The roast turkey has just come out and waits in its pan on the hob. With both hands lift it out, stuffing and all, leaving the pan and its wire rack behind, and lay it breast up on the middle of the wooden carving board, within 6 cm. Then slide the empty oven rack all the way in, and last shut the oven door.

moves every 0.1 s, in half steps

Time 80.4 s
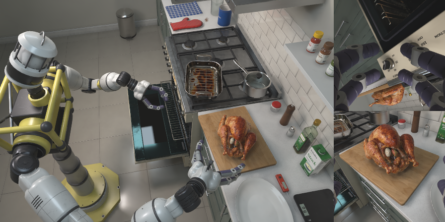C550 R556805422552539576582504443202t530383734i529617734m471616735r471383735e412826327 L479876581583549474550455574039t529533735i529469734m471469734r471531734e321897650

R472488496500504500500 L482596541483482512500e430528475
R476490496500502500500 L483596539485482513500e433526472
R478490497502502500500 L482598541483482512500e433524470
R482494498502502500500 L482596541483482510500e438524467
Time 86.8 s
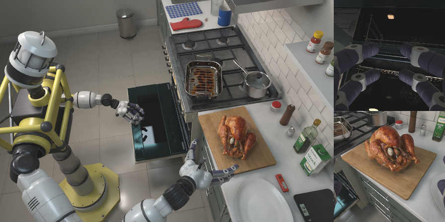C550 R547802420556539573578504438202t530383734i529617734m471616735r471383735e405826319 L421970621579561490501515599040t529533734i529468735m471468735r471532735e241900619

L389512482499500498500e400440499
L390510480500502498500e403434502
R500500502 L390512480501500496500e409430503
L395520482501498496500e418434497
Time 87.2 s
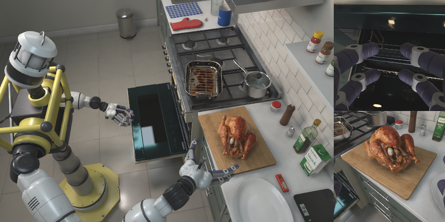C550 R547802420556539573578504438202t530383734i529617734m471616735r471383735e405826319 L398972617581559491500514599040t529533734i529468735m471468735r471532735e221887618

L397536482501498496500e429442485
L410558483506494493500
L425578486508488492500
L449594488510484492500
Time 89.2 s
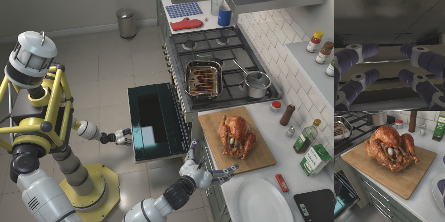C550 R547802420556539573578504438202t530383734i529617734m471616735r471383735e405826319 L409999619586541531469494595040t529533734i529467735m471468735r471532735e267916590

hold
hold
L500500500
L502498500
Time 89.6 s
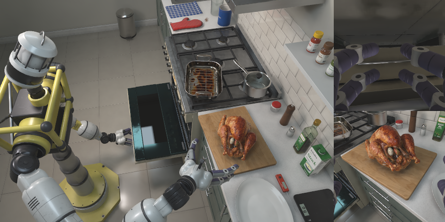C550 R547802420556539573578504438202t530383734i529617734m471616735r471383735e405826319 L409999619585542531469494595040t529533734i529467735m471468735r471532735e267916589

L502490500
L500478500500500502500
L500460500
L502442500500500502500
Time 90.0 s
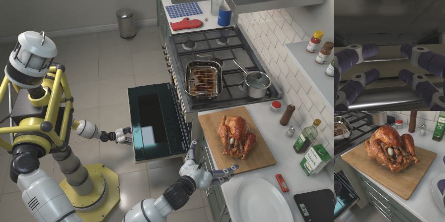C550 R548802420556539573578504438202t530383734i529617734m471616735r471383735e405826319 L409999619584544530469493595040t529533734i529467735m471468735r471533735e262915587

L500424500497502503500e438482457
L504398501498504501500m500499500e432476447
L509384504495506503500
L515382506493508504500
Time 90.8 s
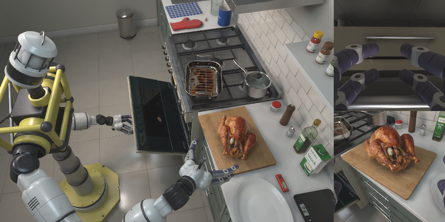C550 R547802420556539573578504438202t530383734i529617734m471616735r471383735e404826319 L410997619583554517481499598040t529533734i529467735m471466735r471532734e242905563

L533392510493508504500e518502465
R500500498 L539396509492508506500r500500501e526510486
L543398508492508506500m500501500e533516501
L549398511491508504500e541522516
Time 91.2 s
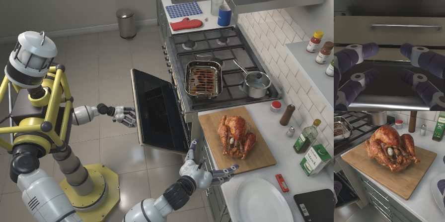C550 R547802420556539573578504438202t530383734i529617734m471616735r471383735e405826319 L418974621580559509487503599040t529533734i529467735m471467735r471533735e247907557

R500500500 L555404513491508504500e552528531
L558408514492510506500e561532545
L565408513490510506500e573534558
L571410515490510506500m500502499e585536567
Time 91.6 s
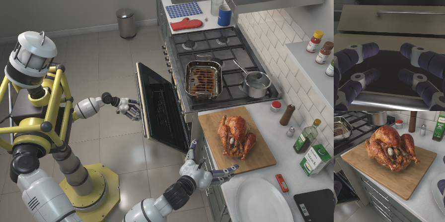C550 R548802420556539573578504438202t530383734i529617734m471616735r471383735e405826319 L428958623578562501492508599040t529533734i529467735m471467735r471532735e259913565

L574416517490510506500r500501500e596534574
L580418519490508508500e606530581
L584422518490508508500
L588426519490508508500m500501500
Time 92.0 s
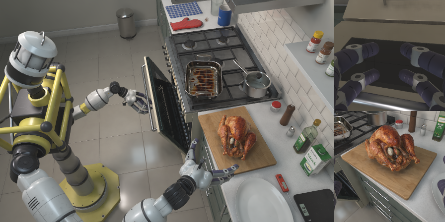C550 R548802420556539573578504438202t530383734i529617734m471616735r471383735e405826319 L446939626574566491498515599040t529533734i529467735m471467734r471533735e280919580

L590434519492508508500
L594438520492506506500
L592446520494502507500
L590454517498502508500
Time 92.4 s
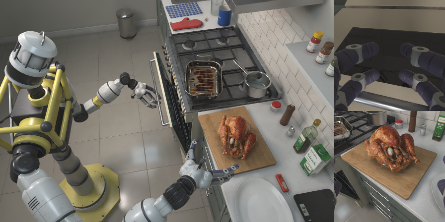C550 R548802420556539573578504438202t530383734i529617734m471616735r471383735e405826319 L465927630570570486500520598040t529533734i529467735m471468734r471533735e306919594

L585462516498500508500
L578468516499500506500
L569474512499500506500m500499500
L561478510501500504500
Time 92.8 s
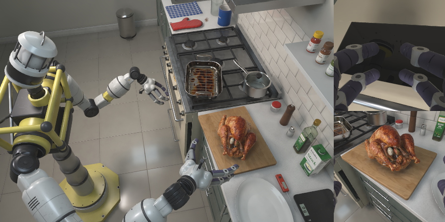C550 R548802420556539573578504438202t530383734i529617734m471616735r471383735e405826319 L481920633566573484500521598040t529533734i529467735m471468734r471533735e328915603

L546484507501498502500
L527490506e522490520
L512496503e502496517
Lr500499500
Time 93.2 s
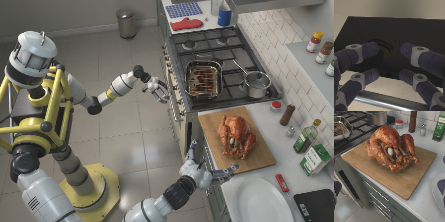C550 R547802421556539573578504438202t530383734i529617734m471616735r471383735e405826319 L486919634566574485499520598040t529533734i529467735m471466734r471533735e335912608

L504498501m500501500
hold
L501498502t500506500i500494500m500495500r500506500
L493496503500500502500t500518500i500482500m500481500r500521499
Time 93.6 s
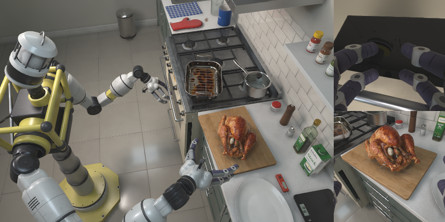C550 R547802420556539573578504438202t530383734i529617734m471616735r471383735e405826319 L486919634566573485499520598047t529537735i529464735m471464734r471536735e334912607

L478494505t500528500i500471500m500465499r500537498
L453492509t500522500m500465499r500536498
L430492510m500482499r500514500
L413490502m500500501r500498501
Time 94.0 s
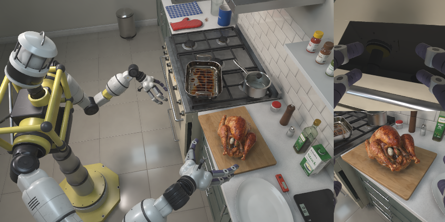C550 R547802421556539573578504438202t530383734i529617734m471616735r471383735e405826319 L474917636566574486499520598099t529562735i529438735m471430734r471570734e327914608

R500500500 L403490492m500507501r500492501e427516487
L407492486
L421492486m500503500
L445496489m500502500
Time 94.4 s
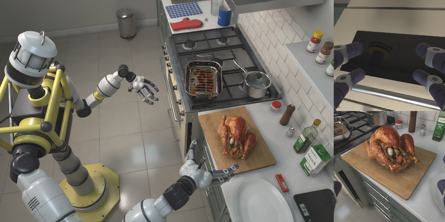C550 R547802420556539573578504438202t530383734i529617734m471616735r471383735e405826319 L457915633566573486498520598100t529563735i529437735m471436735r471563734e311917605

L467498492
L486500497
L496500499
hold
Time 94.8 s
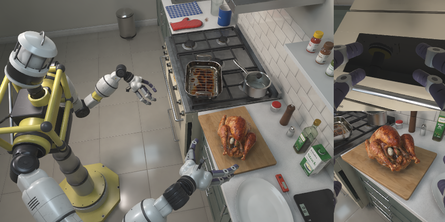C550 R547802420556539573578504438202t530383734i529617734m471616735r471383735e405826319 L453914632566574485499520598100t529563735i529437735m471437735r471563734e308918605

hold
hold
hold
hold
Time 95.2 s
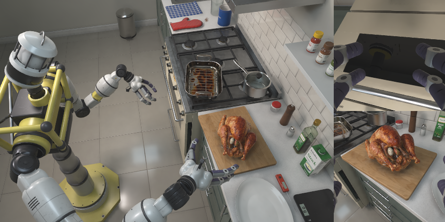C550 R547802420556539573578504438202t530383734i529617734m471616735r471383735e405826319 L453914632566574485499521598100t529563735i529437735m471437735r471563734e308917605

hold
hold
hold
hold
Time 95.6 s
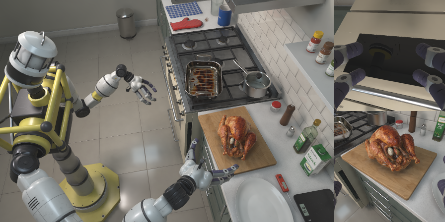C550 R547802420556539573578504438202t530383734i529617734m471616735r471383735e405826319 L453914632566574485499521598100t529563735i529437735m471437735r471563734e308917605

done
